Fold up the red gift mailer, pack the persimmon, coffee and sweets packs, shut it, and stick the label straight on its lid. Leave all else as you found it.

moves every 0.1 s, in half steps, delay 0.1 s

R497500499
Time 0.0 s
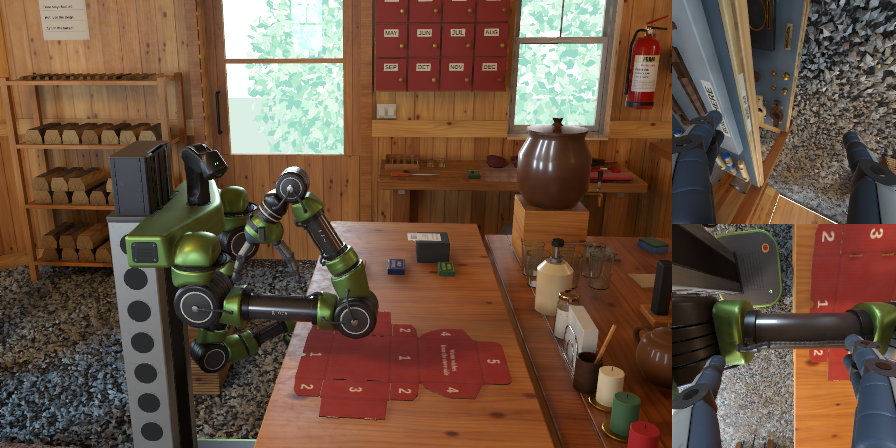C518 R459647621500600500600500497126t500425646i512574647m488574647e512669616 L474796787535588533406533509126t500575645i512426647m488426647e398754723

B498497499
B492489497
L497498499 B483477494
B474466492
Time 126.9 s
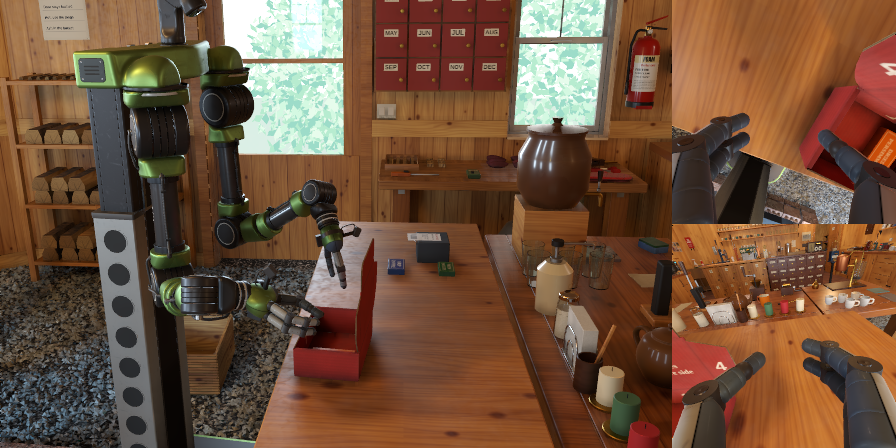C518 R489647561594531484483501401040t500471645i512528647m488528646e400655628 L503671680517598503524499403075t500546645i512455647m488455647e423655735

L547498633502458500500
L556498630502454500500
L564498626502450500500
L568498625502448500500
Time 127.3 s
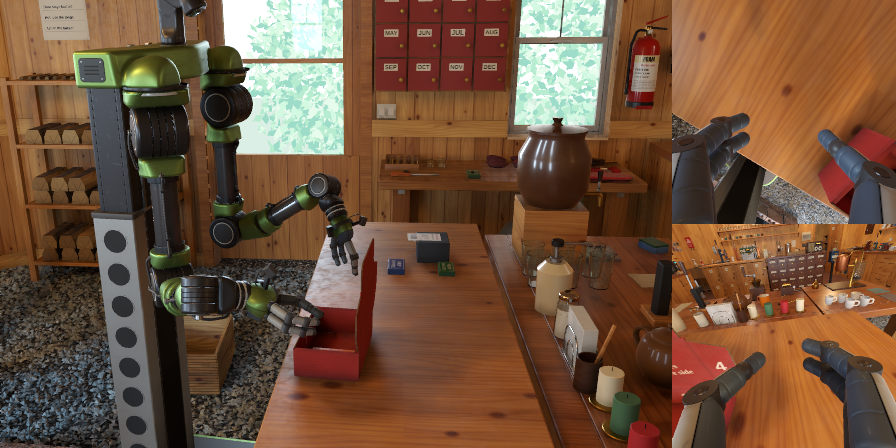C518 R489647561594531484483501401040t500471645i512528647m488528646e400655628 L510671702515599507544499410075t500546645i512455647m488455647e419655736

L569498625502448500500
L571498625502448500500
L572496627502450500500
L572496627502450500500
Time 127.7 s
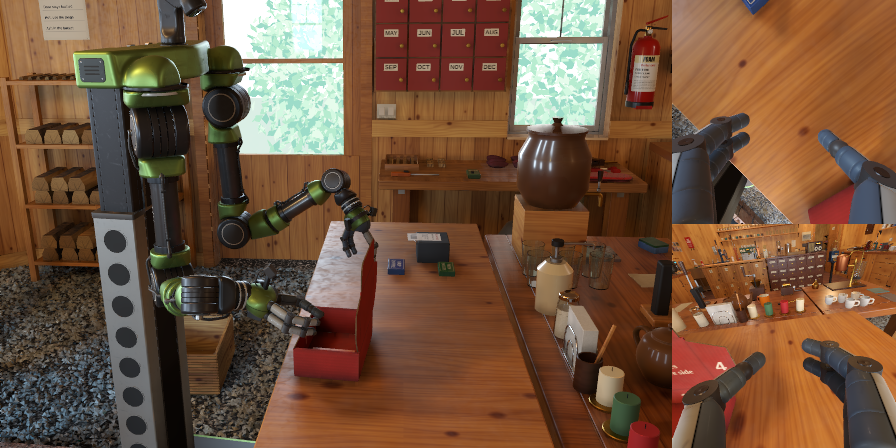C518 R489647561594531484483501401040t500471645i512528647m488528646e400655628 L521671722512599511568500427075t500546645i512455647m488455647e425655735

L572496627502450500500
L571498625502448500500
L571498625502448498500
L571498623502448498500
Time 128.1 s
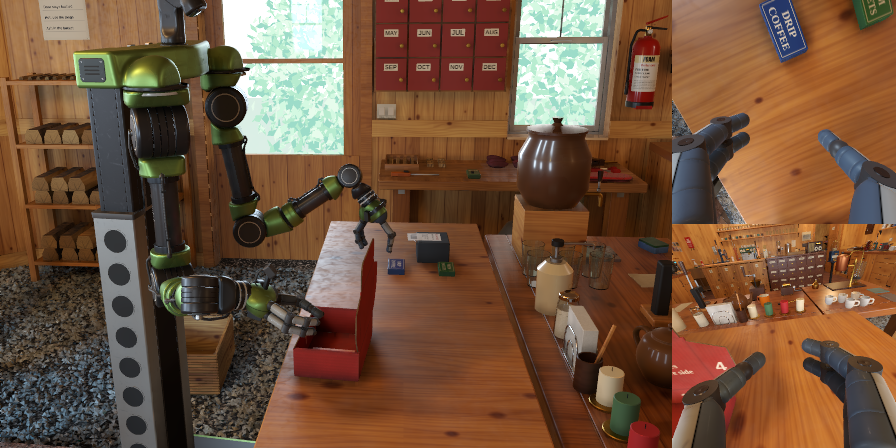C518 R489647561594531484483501401040t500471645i512528647m488528646e400655628 L532671743508599514586500448075t500546645i512455647m488455647e436654737

L569498621502450498500
L566504617502450500500
L559524605502456500500
L550548588502464500500
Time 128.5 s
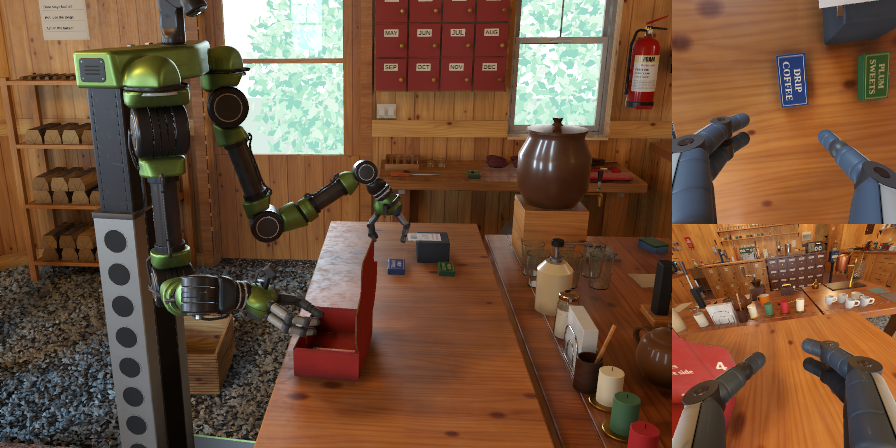C518 R489647561594531484483501401040t500471645i512528647m488528646e400655628 L544671762504599516597500475075t500546645i512455647m488455647e447651741

L532584557502478500500
L516606529
L504588511
L498552502
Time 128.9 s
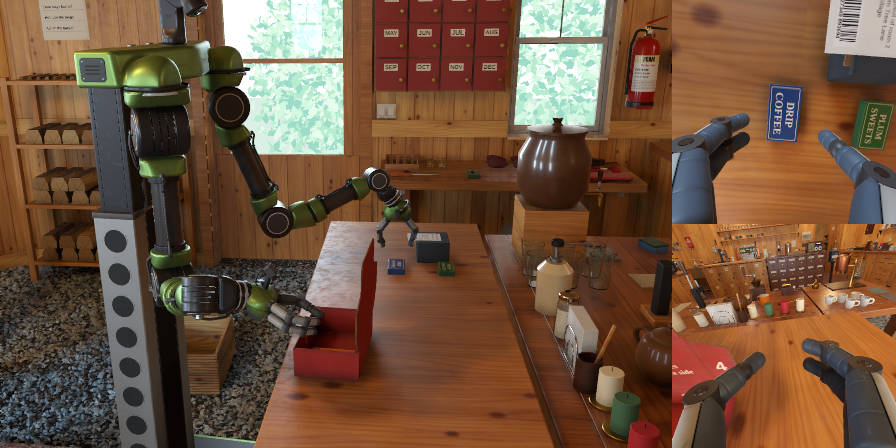C518 R489647561594531484483500401040t500471645i512528647m488528646e400655628 L550682774501599517600501491075t500546645i512455647m488455647e452650744

hold
L498504498500500498500
hold
hold
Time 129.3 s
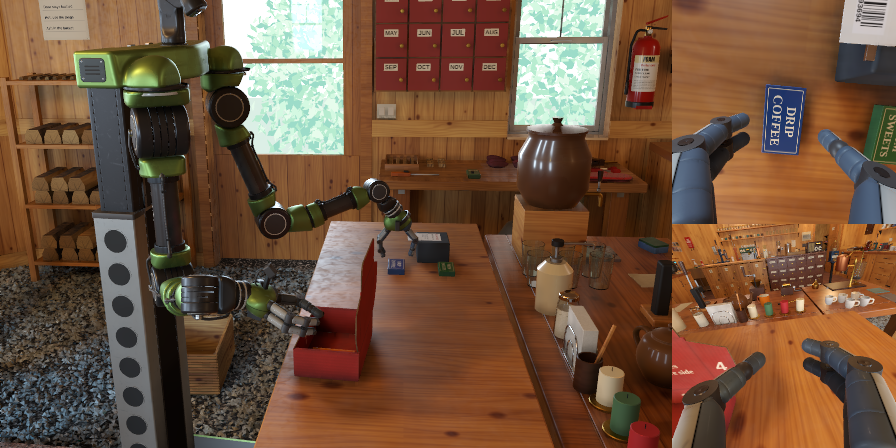C518 R489647561594531484483500402040t500471645i512528647m488528646e400655628 L550689774501598517600500491075t500546645i512455647m488455647e450650743

L499528504
L500554508
L500568508
L499558506
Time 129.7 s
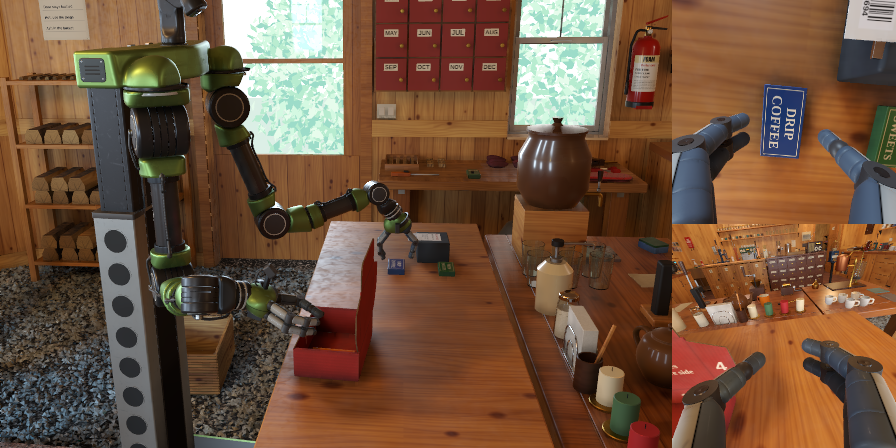C518 R489647561594531484483501401040t500471645i512528647m488528646e400655628 L551692775501599517600500491075t500546645i512455647m488455647e450650743

L498536502
hold
hold
Lt500495500i500504500m500504500
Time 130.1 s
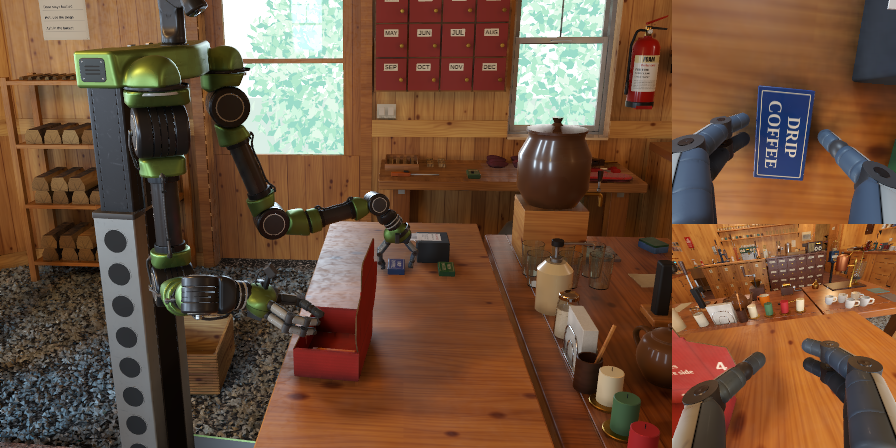C518 R489647561594531484483500401040t500471645i512528647m488528646e400655628 L551700775501599517600500491075t500546645i512455647m488455647e449651743

Li500505500m500505500
Lt500494500i500505500m500505500
Lt500495500i500505500m500505500
Lt500495500i500505500m500505500
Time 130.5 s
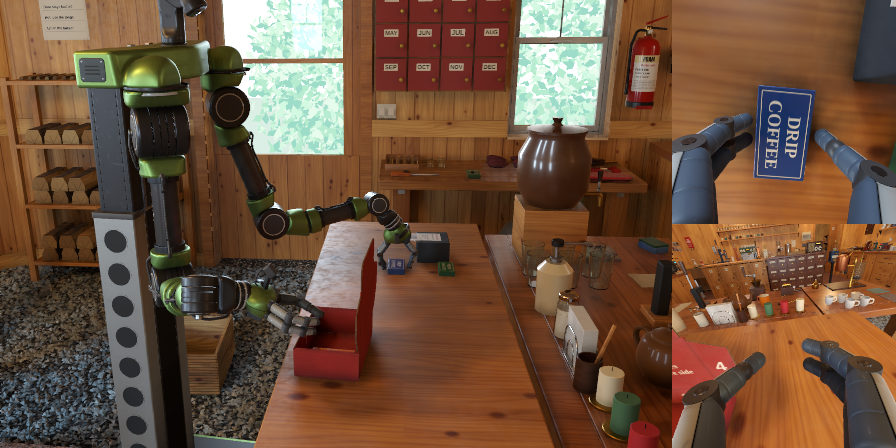C518 R489647561594531484483500402040t500471645i512528647m488528646e400655628 L551700775502599517600500491067t500542645i512459647m488459647e449651743

Lt500495500i500505500m500505500
Lt500495500i500505500m500505500
Lt500495500i500505500m500505500
Lt500495500i500505500m500505500
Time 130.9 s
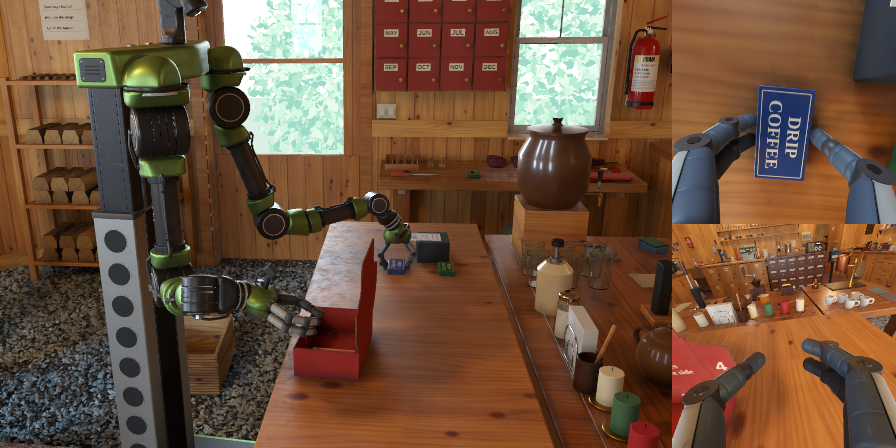C518 R489647561594531484483500402040t500471645i512528647m488528646e400655628 L551700775502599517600500491056t500536645i512464647m488464647e449651743

Lt500499500i500501500m500501500
Lt500496499i500503499m500503499
Lt500492499i500505499m500505499
Lt500491498i500507499m500507499
Lt500491498i500507499m500507499
Li500508499m500508499
Lt500492499
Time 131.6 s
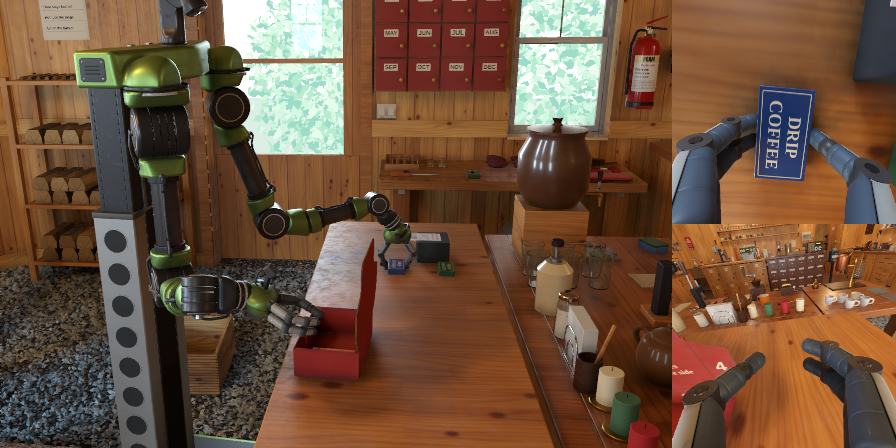C518 R489647561594531484483500401040t500471645i512528647m488528646e400655628 L551700775502599517600500491051t500534645i512465646m488465646e449651743

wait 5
L498498498
hold
hold
L498454500
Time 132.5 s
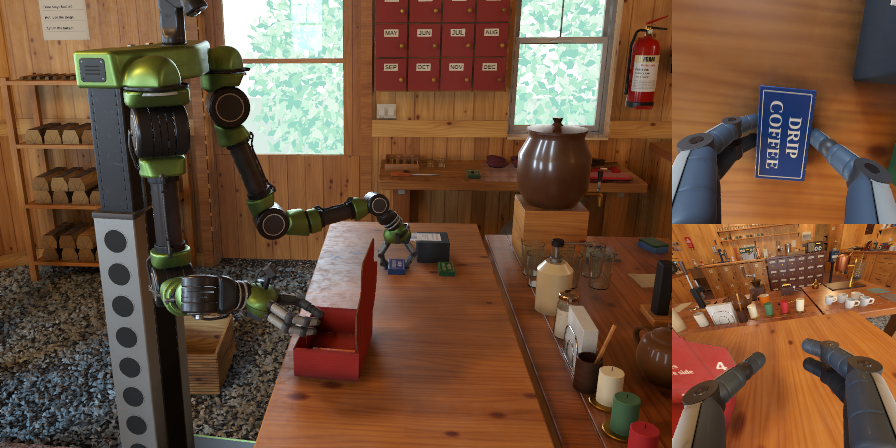C518 R489647561594531484483500402040t500471645i512528647m488528646e400655628 L551700775502599517600500491051t500534645i512466646m488466646e449651743

L498408498
L491374487
L482372471500504500500
L470396451500516500500
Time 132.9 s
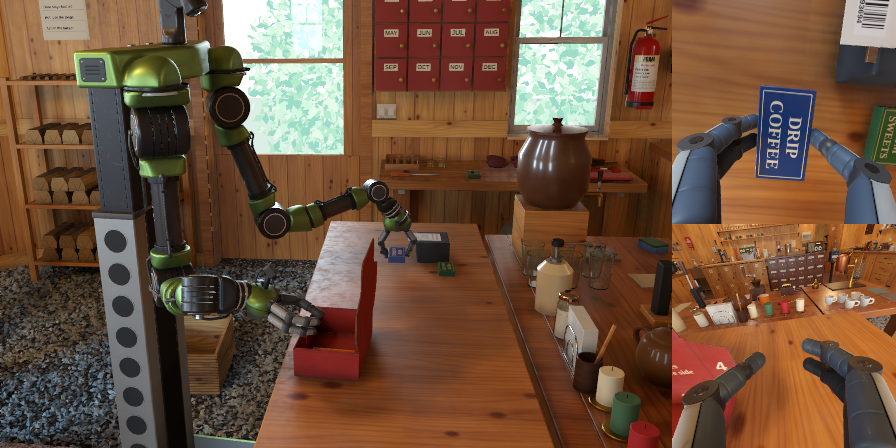C518 R489647561594531484483500402040t500471645i512528647m488528646e400655628 L550687774502598517600500491051t500534645i512466646m488466646e450650744

L458424433500530502500
L446454413500542502500
L437474396500548502500
L431486385500550500500
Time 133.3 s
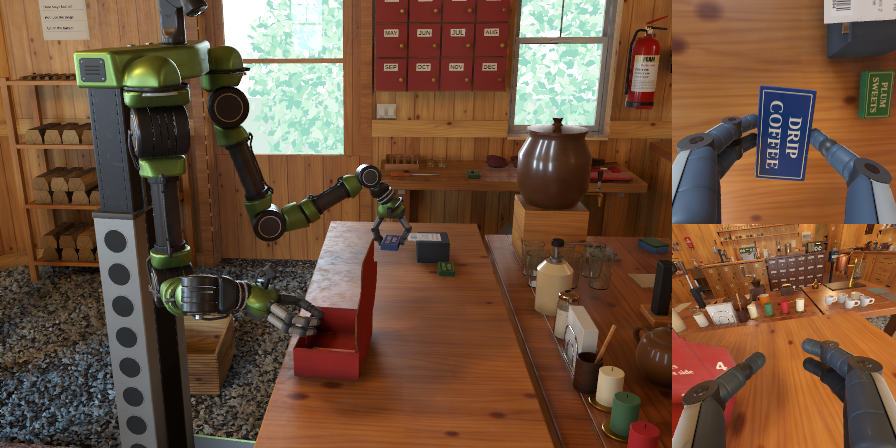C518 R489647561594531484483500402040t500471645i512528647m488528646e400655628 L544675763504598517597500475051t500534645i512466646m488466646e447651741

L427490380498550500500
L427492378498550500500
L429494377498550500500
L429494377498550500500
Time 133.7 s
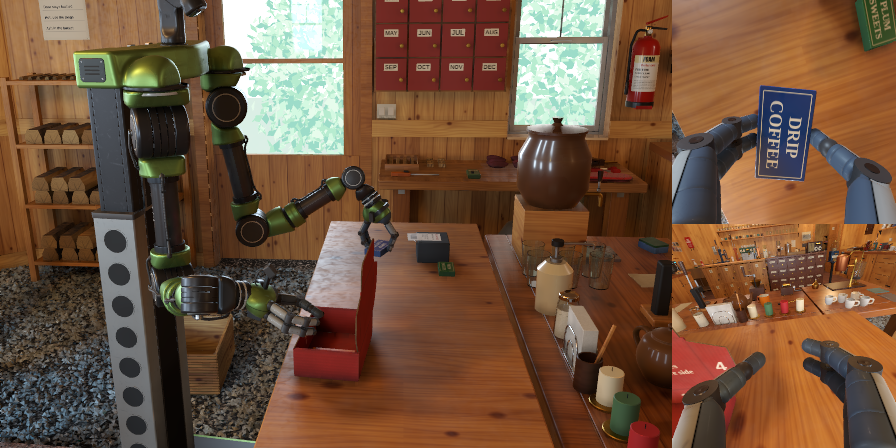C518 R489647561594531484483501402040t500471645i512528647m488528646e400655628 L533673743509598515586500449051t500534645i512466646m488466646e436654737

L427494378498550500500
L427494378500550502500
L427496378500550502500
L427496378498550500500
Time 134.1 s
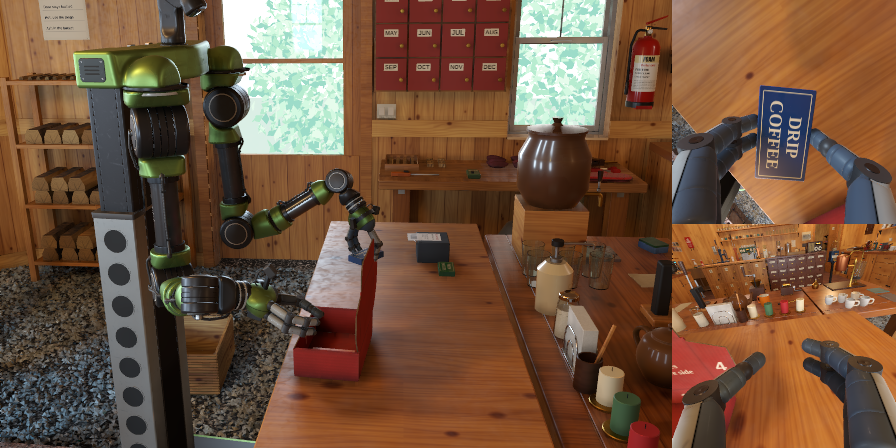C518 R489647561594531484483501402040t500471645i512528647m488528646e400655628 L521672723513598513568500427051t500534645i512466646m488466646e426655735

L427494378498550500500
L431494375498550500500
L436494374498550500500
L444498370498548502500
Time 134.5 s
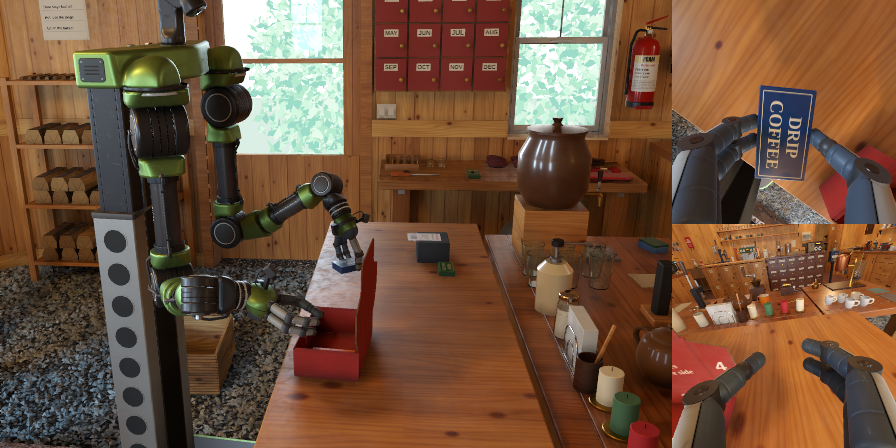C518 R489647561594531484483501402040t500471645i512528647m488528646e400655628 L510671703516598509545501411051t500534645i512466646m488466646e419655736

L454500368498546502500
L465502364498544502500
L475502360498544500500
L480502359498544500500
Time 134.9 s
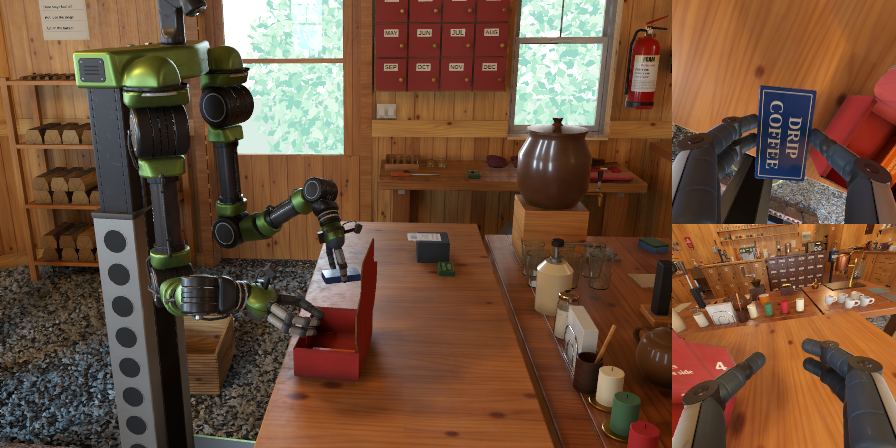C518 R489647561594531484483501402040t500471645i512528647m488528646e400655628 L503671682517598505521501402051t500534645i512466646m488466646e422655735

L482502359498542500500
L482502359498542500500
L486504358498540500500
L495512360498534500500
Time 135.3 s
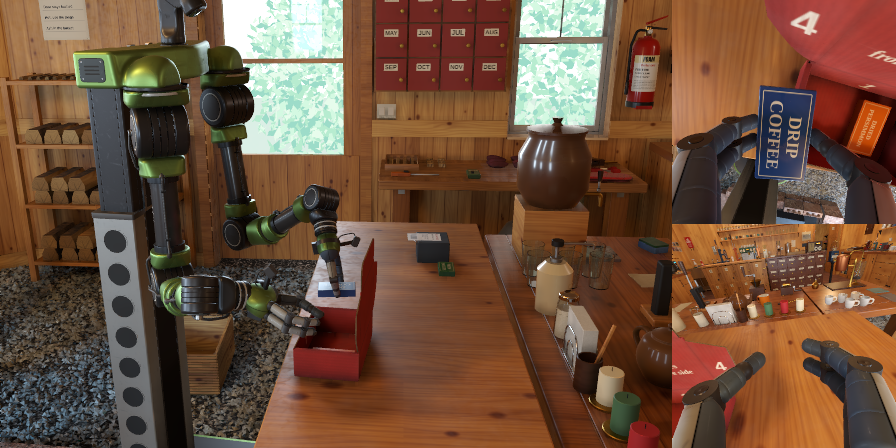C518 R489647560594531484483501402040t500471645i512528647m488528646e400655628 L500672659518598501497501400051t500534645i512466646m488466646e431654728

L503520371498526500500
L506518407
hold
hold
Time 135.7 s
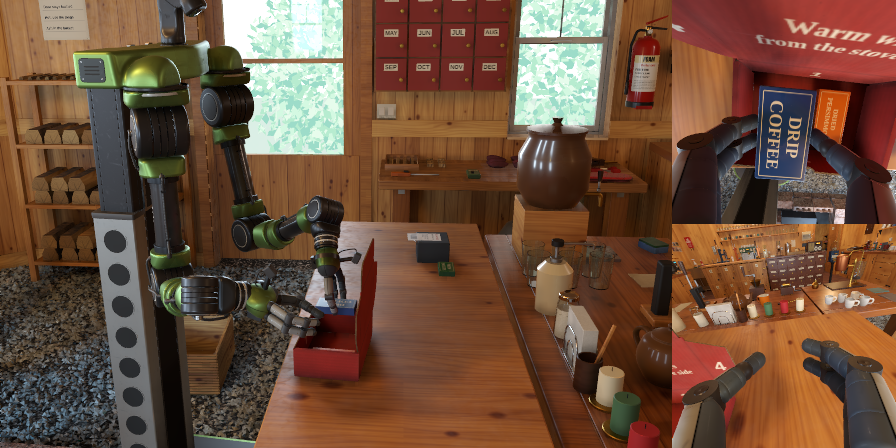C518 R489647560594531484483501402040t500471645i512528647m488528646e400655628 L501675639517599498483501401051t500534645i512466646m488466646e439652717

hold
hold
hold
hold
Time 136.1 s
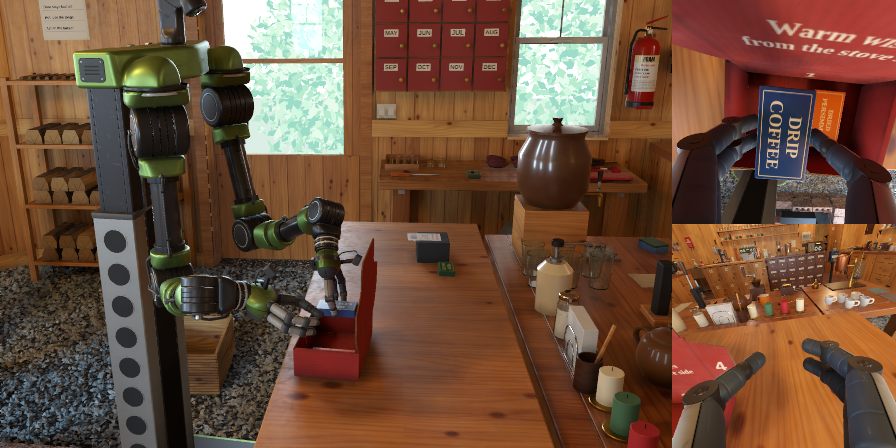C518 R489647561594531484483501402040t500471645i512528647m488528646e400655628 L501675638517598497483500401051t500534645i512466646m488466646e440651716

hold
L500500502
hold
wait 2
L499538504
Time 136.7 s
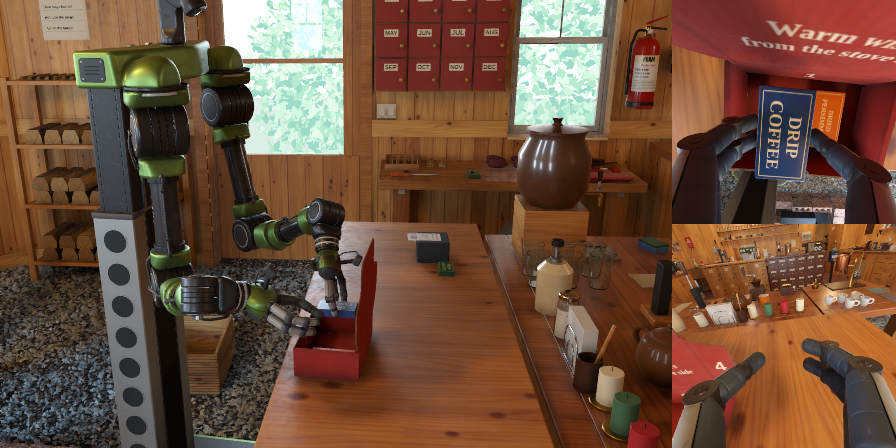C518 R489647560594531484483501402040t500471645i512528647m488528646e400655628 L501675638517599497483500401051t500534645i512466646m488466646e440651716

L499580504500502500500
L499614506
L499620506
L499594506
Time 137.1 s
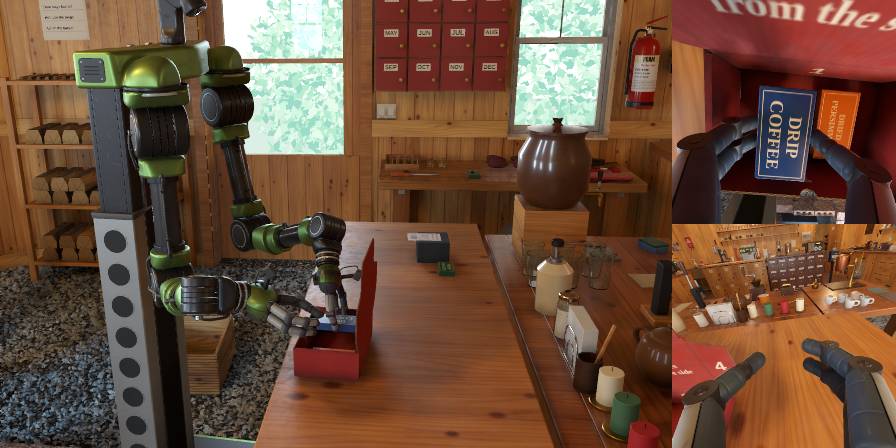C518 R489647560594531484483501402040t500471645i512528647m488528646e400655628 L501688638517599498482501402051t500534645i512466646m488466646e438652718

L499560504
L498534502
L496522503t500493499i500505499m500505499
Lt500498500i500502500m500502500
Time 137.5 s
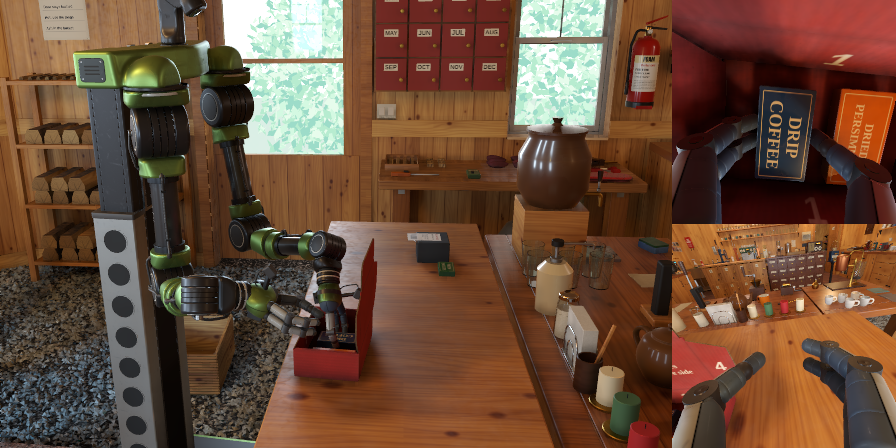C518 R489647560594531484483501402040t500471645i512528647m488528646e400655628 L501698639517599497482501402051t500534645i512466646m488466646e436653720

L498506502t500501500i500499500m500499500
Lt500502500i500498500m500498500
Lt500503500i500497500m500497500
Lt500504500i500496500m500495500
R498498502
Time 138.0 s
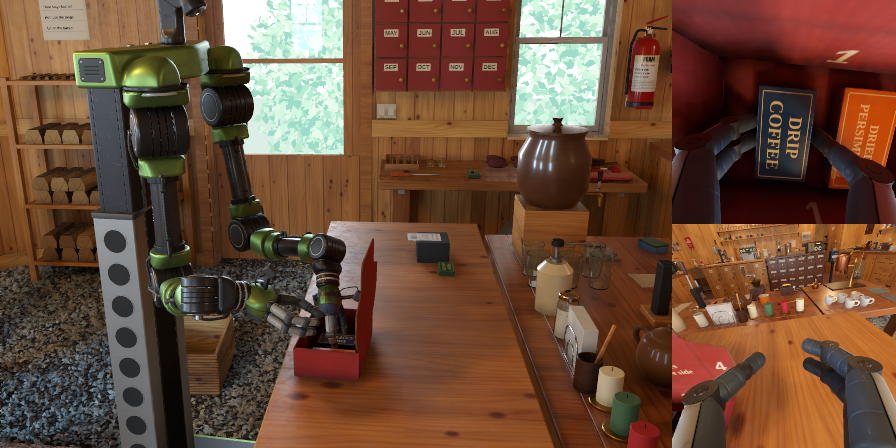C518 R489647560594531484483501402040t500471645i512528647m488528646e400655628 L501699639517599497482500402056t500537645i512463647m488465646e436653720

Lm500495500
L498500502m500495500
Lm500495501
L498492502
L494454503m500496501
L493412504
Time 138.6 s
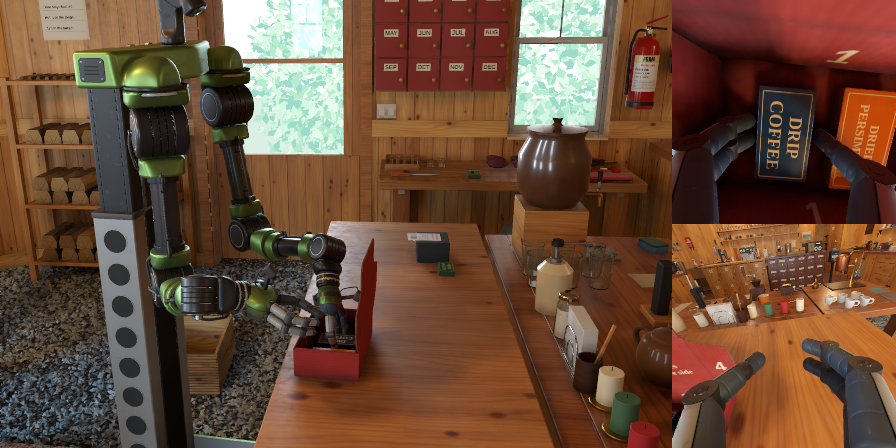C518 R489647560594531484483501402040t500471645i512528647m488528646e400655628 L501699639517599498482501402062t500539645i512461647m488460646e436653720

L491376504t500501500m500501500
L490366512t500505500i500495500m500498500
L494382542500490500500
L501408577500480500500
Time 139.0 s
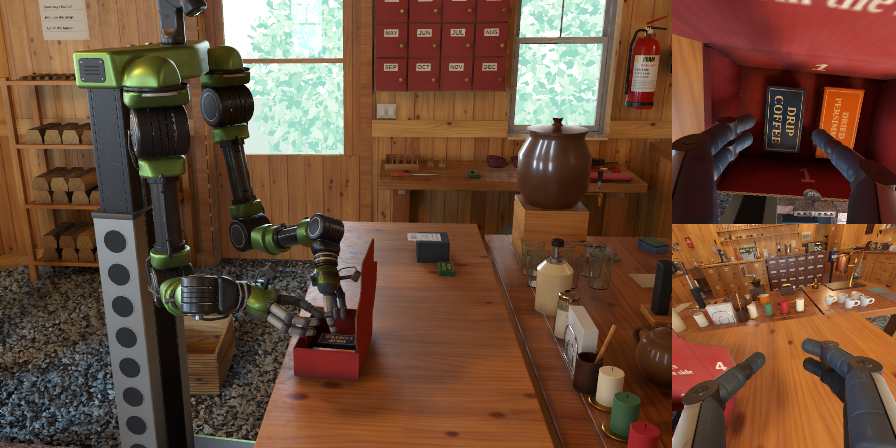C518 R489647560594531484483501401040t500471645i512528647m488528646e400655628 L500683639517598497482500402065t500541645i512460647m488458647e437652719

L506444611500470500500t500502500
L509472631500466500500
L511490638500464500500
L512498642502462500500
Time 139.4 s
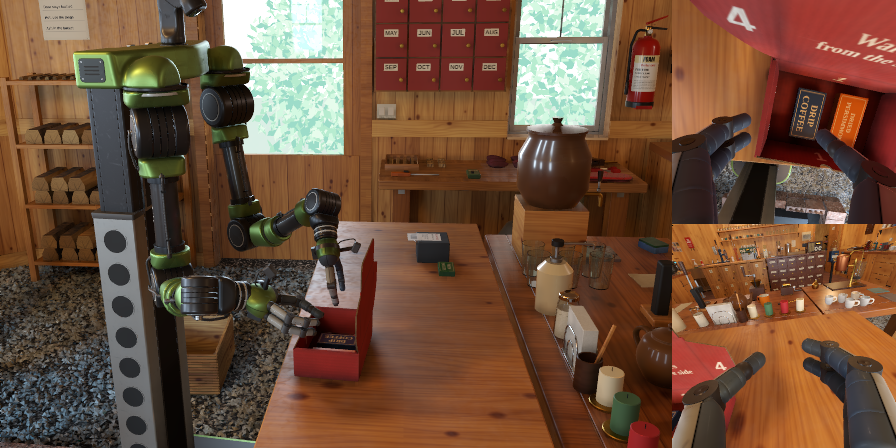C518 R489647560594531484483501401040t500471645i512528647m488528646e400655628 L501672654517598499495500400071t500544645i512456647m488456647e434654725

L514500642502462500500
L516500642502462500500
L527498637500462500500
L539498635500460500500
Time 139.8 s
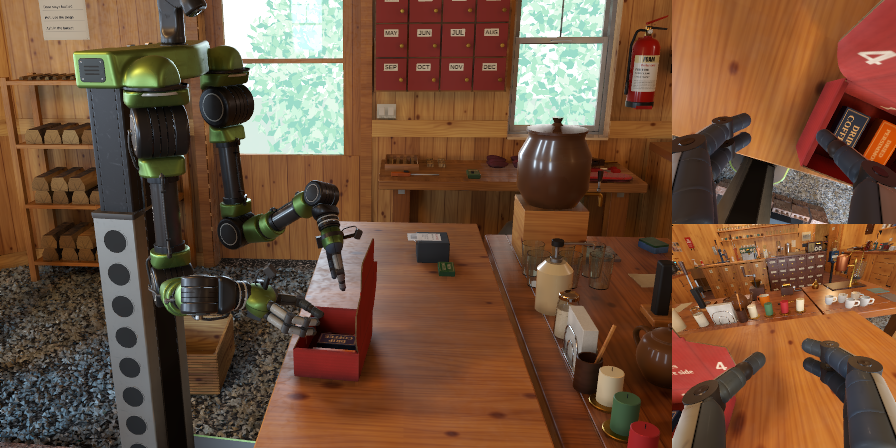C518 R489647561594531484483501401040t500471645i512528647m488528646e400655628 L503671677517598502516500401072t500545645i512456647m488456647e425655734

L559498625502458500500
L576500617502456500500
L592500606502456500500
L599498601502458500500
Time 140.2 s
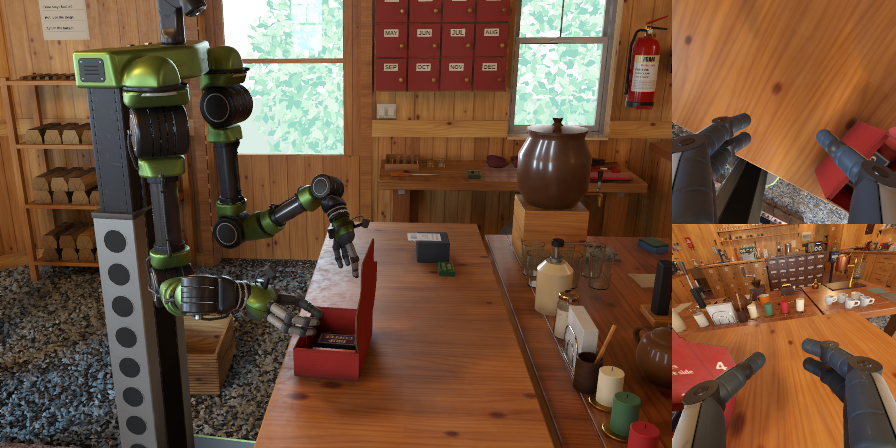C518 R489647561594531484483501401040t500471645i512528647m488528646e400655628 L511671697516599506538500408072t500545645i512456647m488456647e423655735

L604498596502458500500
L606496595502458500500
L606496595502458498500
L606496595502460498500
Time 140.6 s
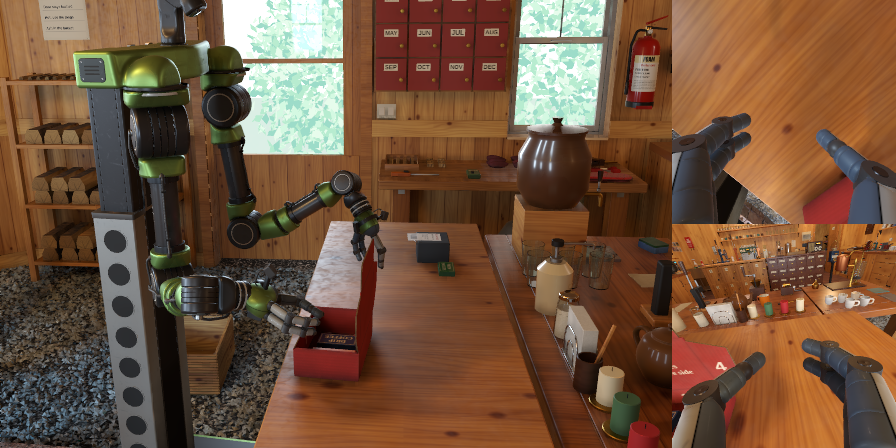C518 R489647560594531484483501401040t500471645i512528647m488528646e400655628 L528671713513599510559500419072t500545645i512456647m488456647e434654734

L606498593502460498500
L606498593502458498500
L606498593502458498500
L606496593500458498500
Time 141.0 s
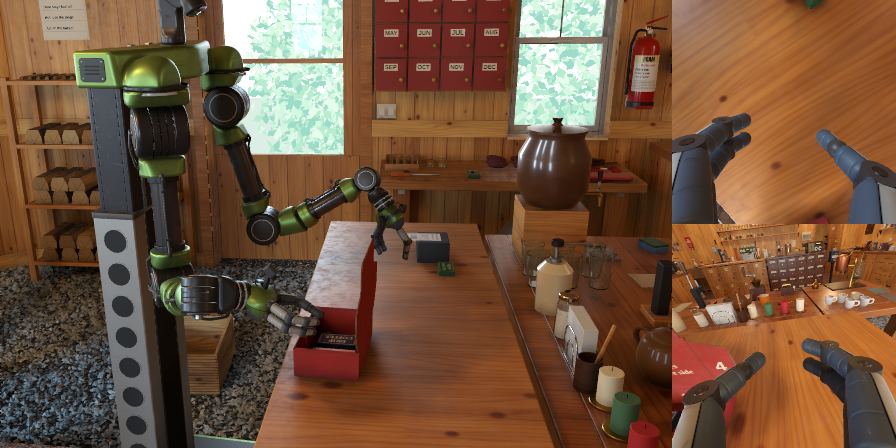C518 R489647561594531484483501401040t500471645i512528647m488528646e400655628 L546671728511599513576500435072t500545645i512456647m488456647e447651735

L608496593500458500500
L608496593500458500500
L606496593502458500500
L606496593502460498500
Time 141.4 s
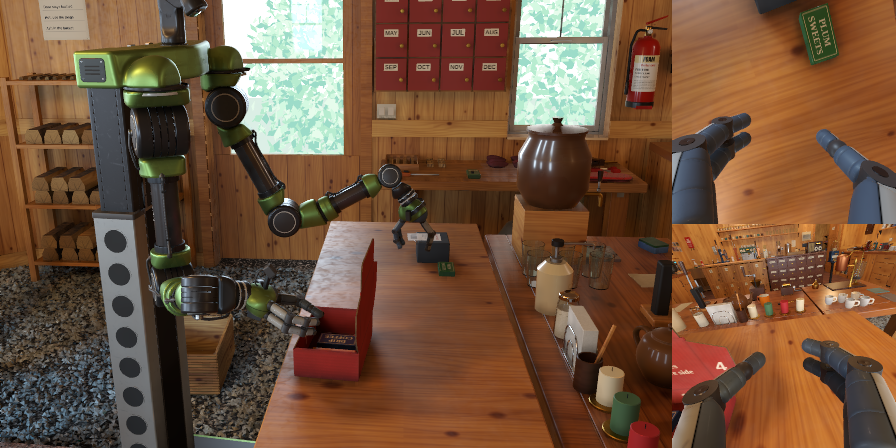C518 R489647561594531484483501401040t500471645i512528647m488528646e400655628 L563671744507599515589501455072t500545645i512456647m488456647e463646738

L606498593502458498500
L604502592502458498500
L594524583502462498500
L581550570502470498500
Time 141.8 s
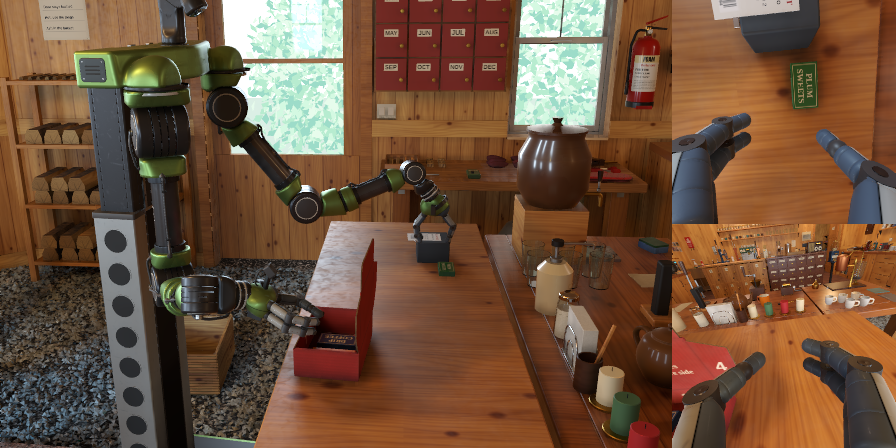C518 R489647561594531484483500401040t500471645i512528647m488528646e400655628 L581671759503599517597501477072t500545645i512456647m488456647e478636743

L552586547502480498500
L527606523
L507588507
hold
